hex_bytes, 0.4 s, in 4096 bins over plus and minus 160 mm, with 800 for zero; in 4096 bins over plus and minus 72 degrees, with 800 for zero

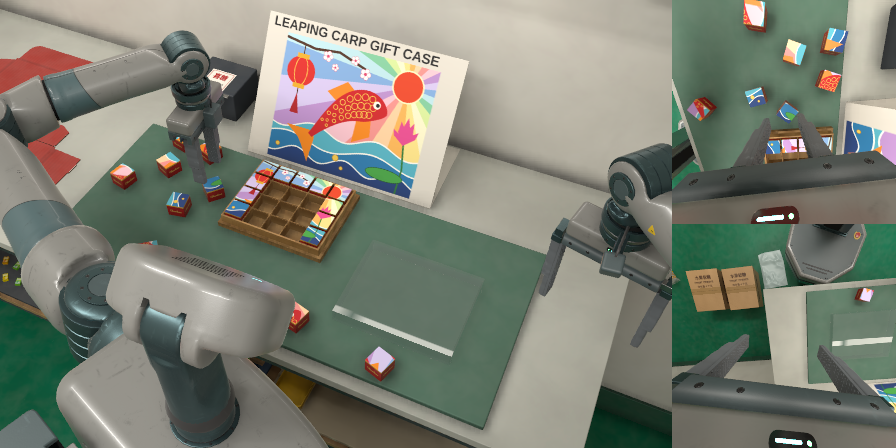R 351 870 598, 0 100 0, -78 0 62, 128. L -261 1022 1045, 1 100 0, 35 0 94, 50. Base. Camera 1921, -1 75 66, 100 1 0

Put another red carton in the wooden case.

800800800800800800000D3387284C7F37FA3909BD800800800
